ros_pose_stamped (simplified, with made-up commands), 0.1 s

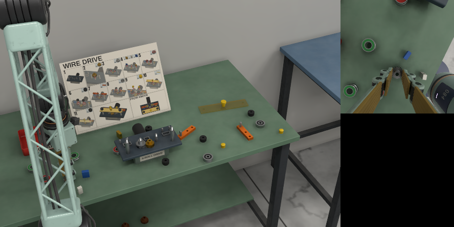R 455 -61 42, -1 0 -100, -96 -28 1, 30. Base. Camera -893 1 1298, 75 -26 -61, -36 -93 -4
pose: {position: {x: 0.4550, y: -0.0607, z: 0.0417}, orientation: {x: 0.800, y: -0.601, z: -0.003, w: 0.002}}
gripper: {position: 0.0301}
base: {forward: 0.0000, left: 0.0000, turn_left: 0.000}

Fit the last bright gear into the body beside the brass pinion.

pose: {position: {x: 0.4549, y: -0.0607, z: 0.0378}, orientation: {x: 0.799, y: -0.601, z: -0.001, w: 0.001}}
base: {forward: 0.0001, left: -0.0002, turn_left: 0.000}
